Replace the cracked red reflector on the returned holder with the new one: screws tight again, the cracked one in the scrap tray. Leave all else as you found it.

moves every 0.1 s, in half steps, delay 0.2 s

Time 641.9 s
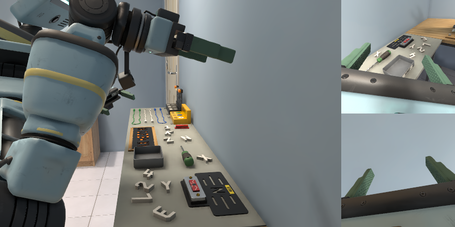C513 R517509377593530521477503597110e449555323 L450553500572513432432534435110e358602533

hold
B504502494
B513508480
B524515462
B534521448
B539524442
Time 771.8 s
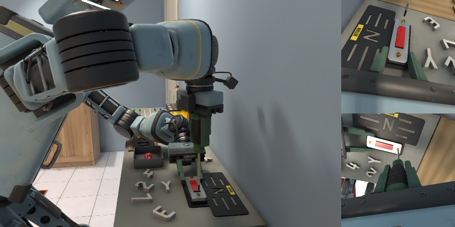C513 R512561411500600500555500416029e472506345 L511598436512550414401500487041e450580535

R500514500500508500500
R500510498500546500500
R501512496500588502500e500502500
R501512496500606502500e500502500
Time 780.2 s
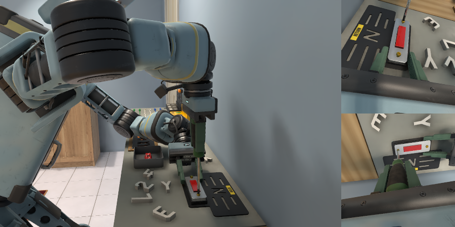C513 R511564411500600500490500599029e471503345 L511599436512550414401500487041e450580535

R502510502502606502500
R502510502502608502500
R502510502502608502500e500496502
R502508500502598502500
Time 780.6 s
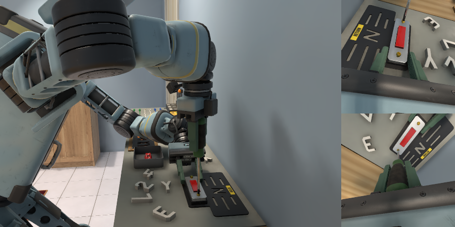C513 R511564411500600500564500577029e472501346 L511598436512550414401500487041e450580535

R502500500502562502500
R500490500500516500500
R500488500500462498500e500504498
R498494500500418498500e499508496
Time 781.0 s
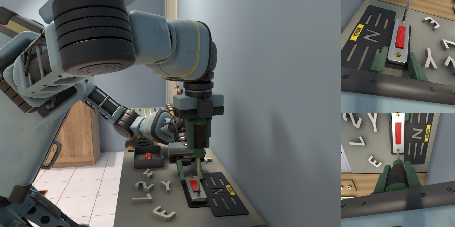C513 R511564411500600500595500531029e471500346 L511598436512550414401500487041e450580535

R498500498498400500500
R498500498498396498500e499508496
R498498498500396498500
R500500498500396498500
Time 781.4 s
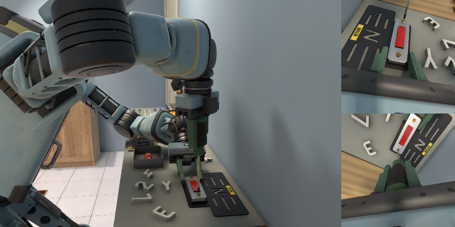C513 R511562411500600500560500580029e471500346 L511598436512550414401500487041e450580535

R500500498498396498500e502510498
R500500498498396498500
R499500496498396500500
R499500496500396500500
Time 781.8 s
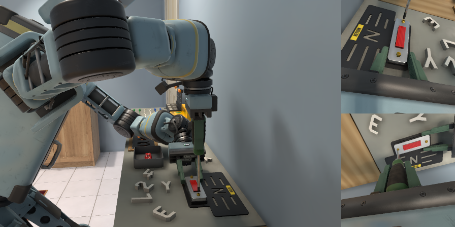C513 R511562411500600500485500599029e471502345 L511598436511550414401500487041e450580535

R502500498500396498500e499510496
R502500498500396498500
R502500500498396498500
R502500500498396498500e502506500
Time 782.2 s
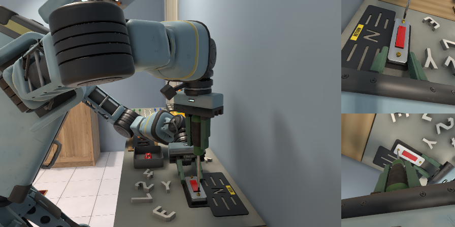C513 R511562410500600500419500559029e471504344 L511598436512550414401500487041e450580535

R502500500500394498500
R502500500500394500500
R502498500498396498500e502506500
R502498500498396498500
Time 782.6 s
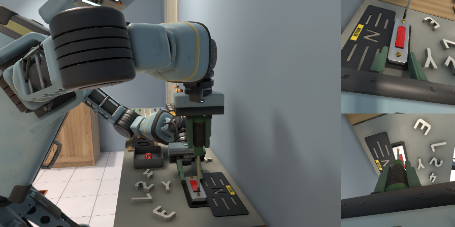C513 R511563410500600501402500482029e471505344 L511598436512550414401500487041e450580535

R502500502498396500500
R502500502500396500500e505506503
R500500502500396498500
R500500502500396498500
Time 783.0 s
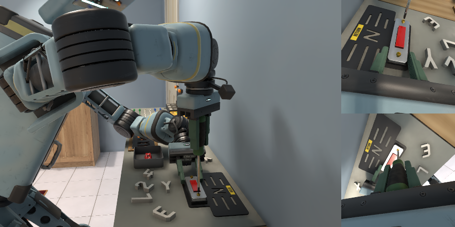C513 R512562410500600500443500418029e472505344 L511598436512550414401500487041e450580535

R500500502498396498500e502504500
R500502502498402498500
R500510502500438500500
R500516502
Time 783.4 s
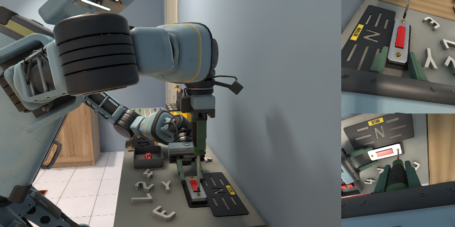C513 R512563411500600500519500402029e472507344 L511598436512550414401500487041e450580535

R500512500500498500500
hold
R500510498
hold
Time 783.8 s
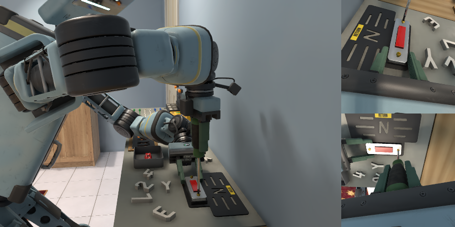C513 R512564411500600500536500407029e473507345 L511598436512550414401500487041e450580535

R500510498500508500500
R500510498500544500500
R500510498500584502500e500506498
R500510498500604502500
R500510498500608502500
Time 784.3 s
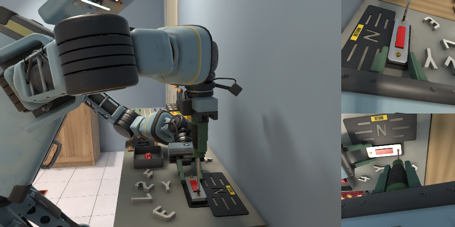C513 R512564411500600501515501401029e472507344 L511598436512550414401500487041e450580535

R499510496500606502500
R497510496500606502500e497502496
R498510498500606500500e497504494
R498510498500606500500e500502500
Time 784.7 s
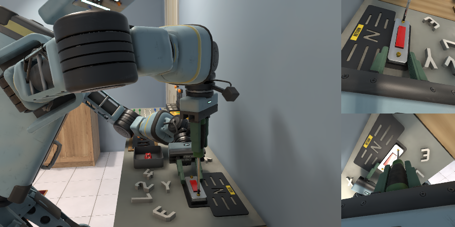C513 R512564410500600500440500420029e472506345 L511598436512550414401500487041e450580535

R498510498502608502500e498500498
R498510498502608502500e498500498
R498508500502606502500e498498498
R498508500500606502500e500500500
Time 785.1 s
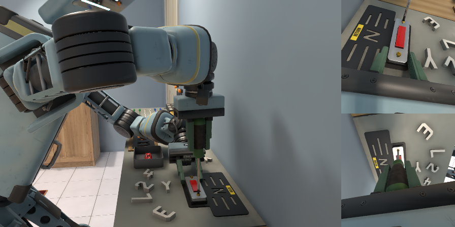C513 R511564410500600500401500487029e472506344 L511598436512550414401500487041e450580535

R498508500500608502500
R498508500500608500500
R498508502500606500500
R500508502502606502500e500498500
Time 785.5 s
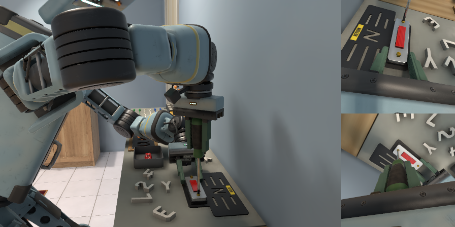C513 R511564411500600500422500562029e472505344 L511598436512550414401500487041e450580535

R500508502502606502500e500502498
R500508502502606502500e500500500
R500508502500608502500e500496500
R502508502502608502500e500496502
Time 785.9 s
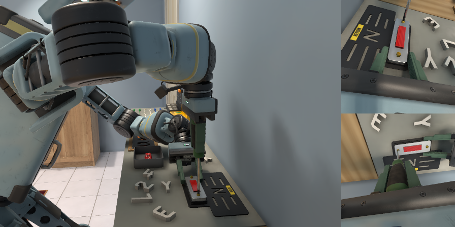C513 R511564411500600500489500599029e472504345 L511598436512550414401500487041e450580535

R502508502502606502500e500496502
R502508502500606502500e503496504
R502508502500606502500e503496504
R502506500502600500500e500498502
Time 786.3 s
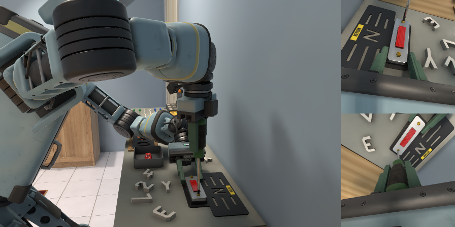C513 R511564411500600500564500577029e472502345 L511598436512550414401500487041e450580535

R502496500502564500500
R502488500500516500500
R500488500500460500500
R498494500500418498500
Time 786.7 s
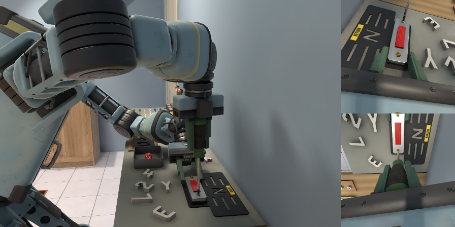C513 R511564412500600500595500531029e472501346 L511598436512550414401500487041e450580535

R498498498500400498500
R498500498498396498500e499510494
R498500498498396498500
R500500498498396498500
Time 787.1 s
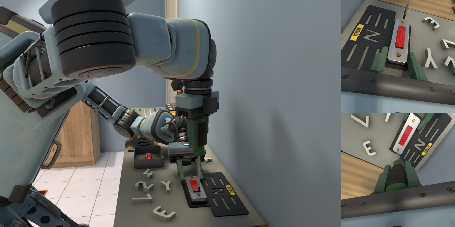C513 R511562411500600500560500580029e471501346 L511598436511550414401500487041e450580535

R499498496500396498500e500510498
R499500496500396500500
R499502496498396500500
R500500498498396498500e499508496
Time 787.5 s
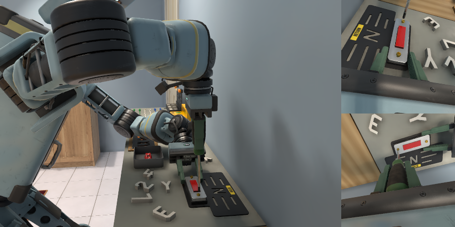C513 R511562411500600500485500599029e471503345 L511598436512550414401500487041e450580535

R500498500500396498500
R502500498500396500500
R504500497500394498500
R502500500498394498500e502506500
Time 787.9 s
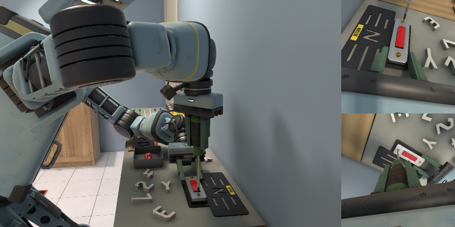C513 R511562410500600500419500558029e471504344 L511598436511550414401500487041e450580535

R502500500498396498500
R502500500498396500500
R502498500500396500500e502508500
R502498502500396498500
